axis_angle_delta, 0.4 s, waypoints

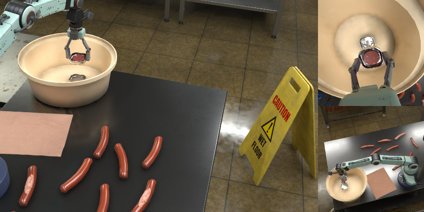R 532 -86 119, -1 -1 -100, 9 -100 1, 58. Camera -684 -618 906, 78 15 -60, 23 -97 5

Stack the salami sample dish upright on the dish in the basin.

position: 0.7 1.3 -0.9; rotation: 0.71 -0.39 0.58 0.6; gripper: 5.6
